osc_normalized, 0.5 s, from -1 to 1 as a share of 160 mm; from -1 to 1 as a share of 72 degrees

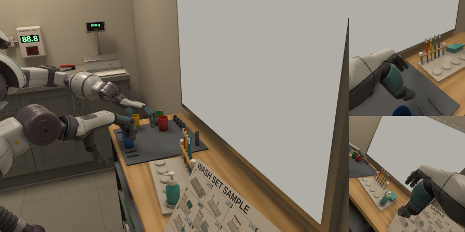R 567 -373 347, 39 25 -89, 76 46 46, 85, tips 21 5 153, 33 111 155, 9 111 154. L 674 266 133, 19 -37 -91, -96 11 -25, 79, tips 22 -9 153, 34 -109 155, 9 -109 154. Base. Camera 613 -1239 762, 14 92 -36, 98 -17 -5

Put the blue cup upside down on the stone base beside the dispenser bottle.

[0.000, 0.000, 0.000, 0.000, 0.000, 0.000, -0.44, 0.000, 0.000, 0.000, 0.000, 0.000, 0.000, 0.000, 0.000, 0.000, -0.219, 0.256, 0.014, 0.189, 0.043, -0.207, -0.30, -0.001, 0.022, 0.000, 0.000, 0.011, 0.000, 0.000, 0.017, 0.000, 0.000, 0.000, 0.000]
